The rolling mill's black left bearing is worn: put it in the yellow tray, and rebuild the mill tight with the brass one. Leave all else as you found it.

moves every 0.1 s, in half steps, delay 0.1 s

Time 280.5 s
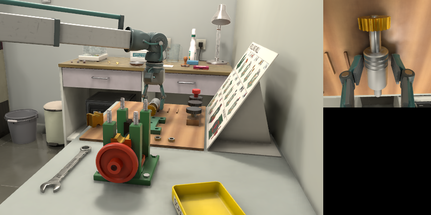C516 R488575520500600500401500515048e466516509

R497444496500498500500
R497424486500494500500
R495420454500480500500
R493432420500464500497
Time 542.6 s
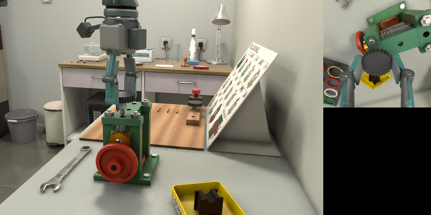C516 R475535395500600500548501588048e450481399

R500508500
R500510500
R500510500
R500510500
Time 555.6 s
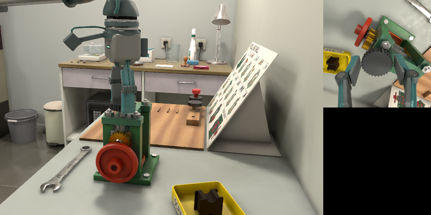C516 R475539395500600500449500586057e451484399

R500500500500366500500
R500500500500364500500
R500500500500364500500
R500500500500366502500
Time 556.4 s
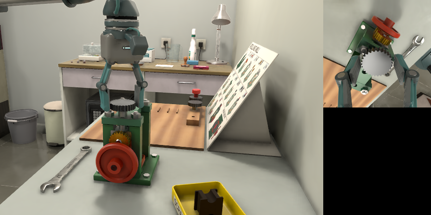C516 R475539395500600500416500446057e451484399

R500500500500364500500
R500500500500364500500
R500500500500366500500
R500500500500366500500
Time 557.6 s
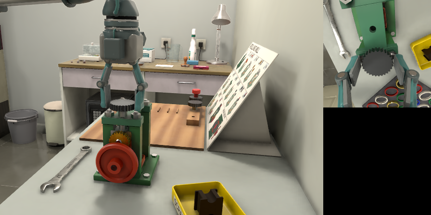C516 R475539395500600500599500485057e451484399

R500500500500364500500
R500500500500366500500
R500500500500368500500
R500500500500382500500
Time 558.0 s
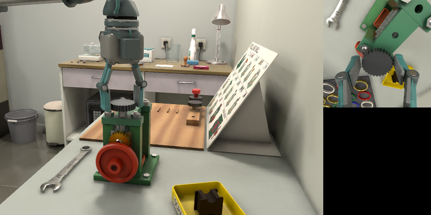C516 R475539395500600500580500561057e451484399

R500500500500400500500
R500500500500436500500
R500500500500468500500
hold
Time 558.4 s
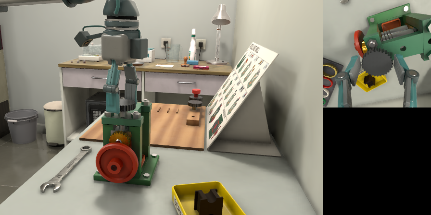C516 R475539395500600500537500593057e451484399

R500500500500498500460
R500500500500500500460
R500500500500500500460
R500500500500500500460
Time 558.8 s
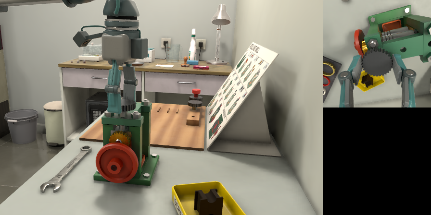C516 R475539395500600500535500594048e451484399

R500500500500500500490
R500500500500500500490
R500500500500500500490
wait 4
R500500500500540500500
R500500500500582500500
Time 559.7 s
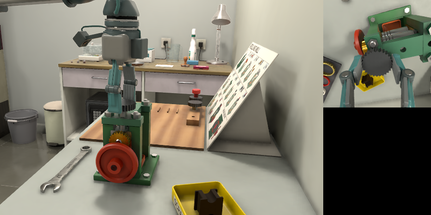C516 R475539395500600500535500594048e451484399

R500500500500616500500
R500500500500628500500
R500500500500632500500
R500500500498634500500
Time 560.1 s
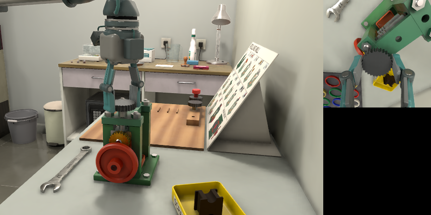C516 R475539395500600500580500560048e451484399

R500500500498634500500
R500500500498636500500
R500500500500636500500
R500500500500636500500
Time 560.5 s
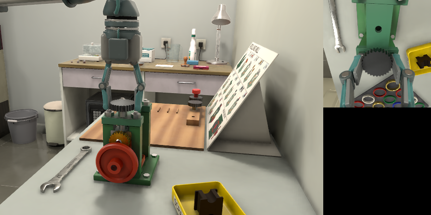C516 R475539395500600500599500484048e451484399

R498500500500634500500
R498500500500634500500
R498500500500634500500
R498500500500634500500
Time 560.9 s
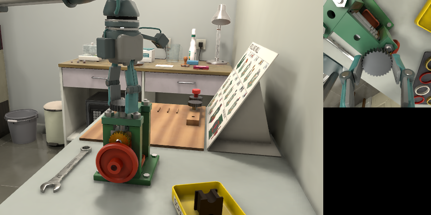C516 R475539395500600500557500418048e451484399

R498500500500634500500
R498500500500636500500
R498500500500636500500
R498500500500636500500
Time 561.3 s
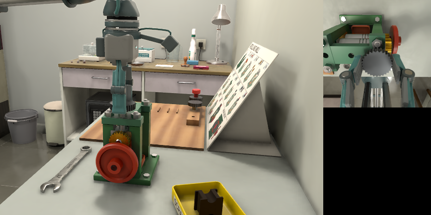C516 R475539395500600500480500402048e451484399

R498500500500634500500
R498500500500634500500
R498500500500634500500
R498500500500634500500
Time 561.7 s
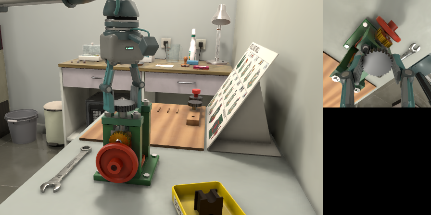C516 R475539395500600500415500447048e451484399

R498500500500634500500
R498500500500636500500
R498500500500636500500
R500500500500636500500
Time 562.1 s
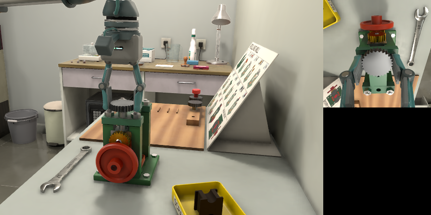C516 R475539395500600500403500524048e450484399

R500500500500634500500
R500500500500632500500
R500500500500618500500
R500500500500600500510
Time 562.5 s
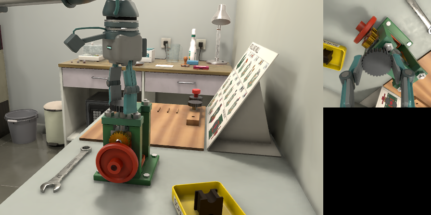C516 R475539395500600500450500587048e451485399

R500500500500564500509
R500500500500532500500
hold
hold
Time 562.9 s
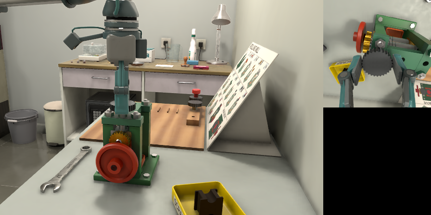C516 R475540395500600500493500600056e450485399

hold
R500500500500494500500
R500500500500460500500
R500500500500420500500
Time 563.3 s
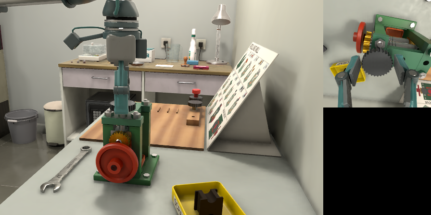C516 R475540395500600500492500600057e451485399

R500500500500386500500
R500500500500372500500
R500500500500366500500
R500500500500364500500
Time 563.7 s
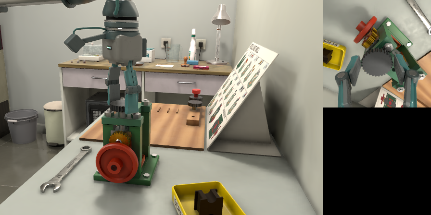C516 R475540395500600500433500574057e450485399

R500500500500364500500
R500500500500364500500
R500500500500364500500
R500500500500364500500
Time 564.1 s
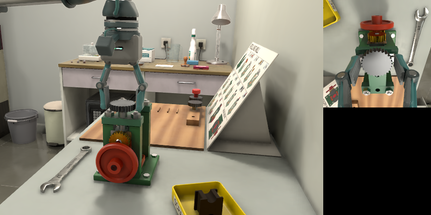C516 R475540395500600500400500502057e450485399

R500500500500364500500
R500500500500366500500
R500500500500380500500
R500500500500400500500
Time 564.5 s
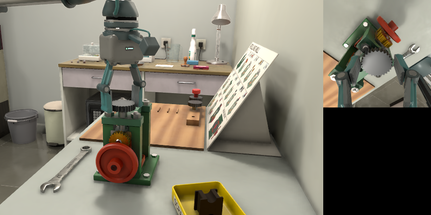C516 R475540395500600500429500429057e450485399

R500500500500436500500
R500500500500468500500
hold
R500500500498498500460
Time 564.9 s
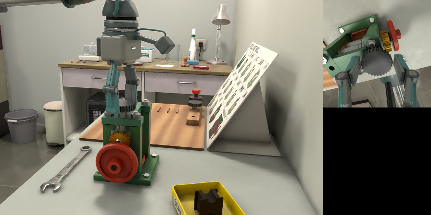C516 R475540395500600500460500408057e450485399

R500500500498500500460
R500500500500500500460
R500500500500500500460
R500500500500500500490
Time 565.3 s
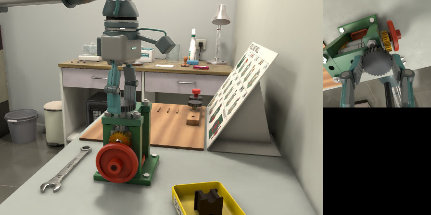C516 R475540395500600500460500408048e450485399

R500500500500500500490
R500500500500500500490
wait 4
R500500500500540500500
R500500500500582500500
R500500500500616500500
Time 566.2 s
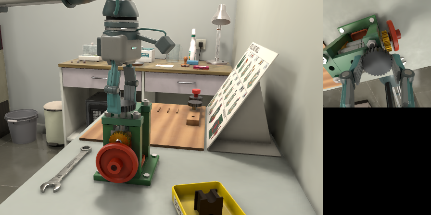C516 R475540395500600500456500410048e450485399

R500500500500630500500
R500500500500634500500
R500500500500634500500
R500500500500620500500
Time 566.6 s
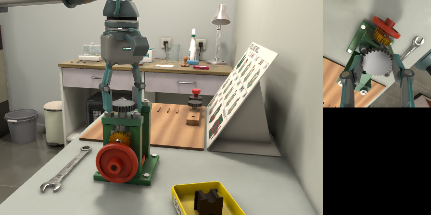C516 R475540395500600500407500463048e451485399

R500500500500604500500
R500500500500586500500
R500500500500574500500
R500500500500562500500
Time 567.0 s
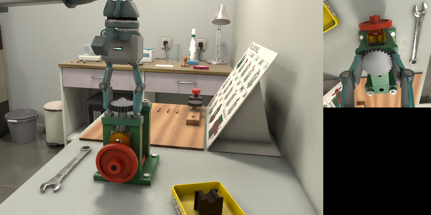C516 R475540395500600500404500527048e451485399

R500500500500554500500
R498500500500544500500
R498500500500538500500
R498500498500528500500
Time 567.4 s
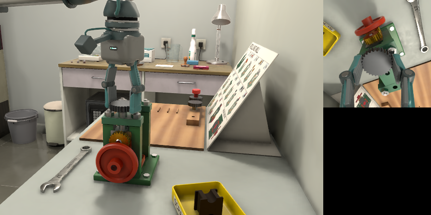C516 R475540395500600500416500555049e451485399

hold
hold
hold
R500500500500506500510
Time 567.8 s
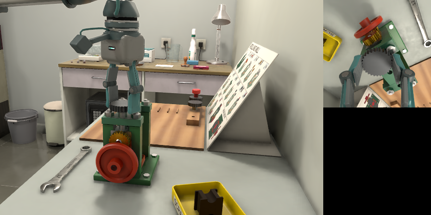C516 R475540395500600500423500563048e451485399

hold
hold
hold
R500500500
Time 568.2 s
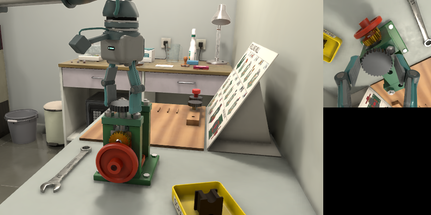C516 R475540395500600500424500565058e451485399

R500500500500500500500
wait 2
R500484500
R501466506500498500500
R511452526500486500500
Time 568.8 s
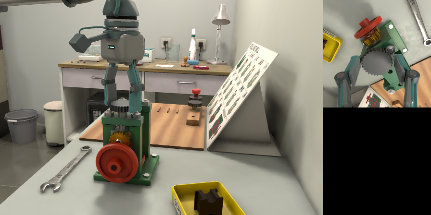C516 R475538395500600500424500565058e451484399

R522454553500472500500
R539474584500456500500
R547498605500444500500
R551518618500438500500
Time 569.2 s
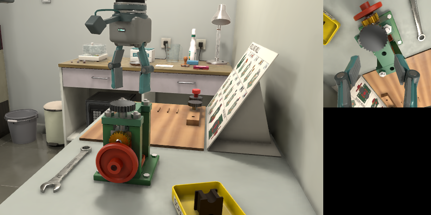C516 R480532405500600500414500550058e454478405

R552524622500436500500
R552526622500434500500
R554526622500434500500
R554526622500436500500
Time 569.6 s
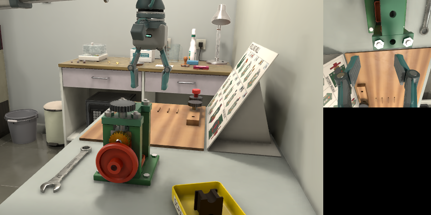C516 R489536426500600499401500514058e463481423

R554526622502436500500
R552526622502436500500
R552526622502434500500
R553526624500436500500
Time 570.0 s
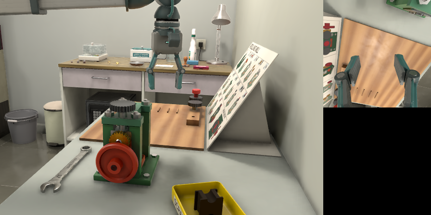C516 R498540447500600500403500475058e472485442

R555526624500436500500
R554526622500436500500
R554526622502434500500
R552526622502434500500
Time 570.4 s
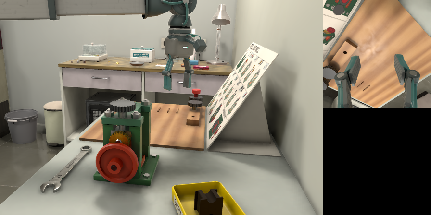C516 R508545469500600499420499440058e482488461

R552526622502436500500
R552526622500436500500
R552526622500436500500
R551524616500438500500
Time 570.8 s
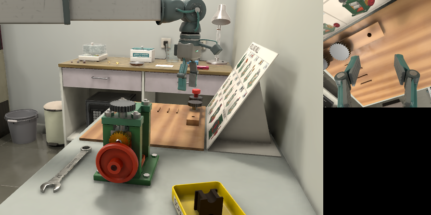C516 R517549490500600500450500414058e492492480

R547522605500444500500
R536516583500456500500
R526512558502470500500
R514506532502482500500
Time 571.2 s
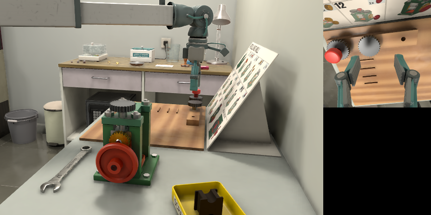C516 R525553507500600499479499402058e501496498

hold
hold
hold
R498514500
R496530501
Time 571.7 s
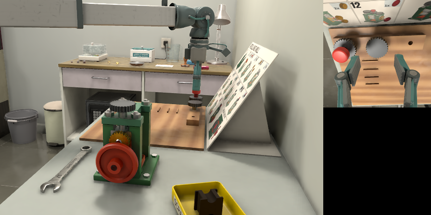C516 R526553510500600500485500401058e503497501

R496542503
R498548500
R500548500
R500548500
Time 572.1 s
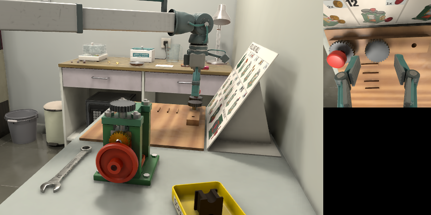C516 R525560510500600500485500401058e502502501

R500544500
R500538500
R500524500
hold
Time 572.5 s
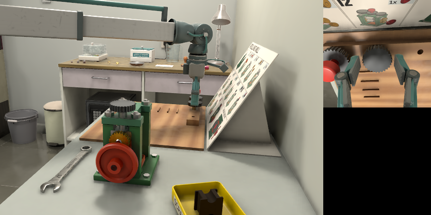C516 R525567510500600500485500401058e502509501

hold
R500500500500500500460
R500500500500500500460
R500500500500500500460
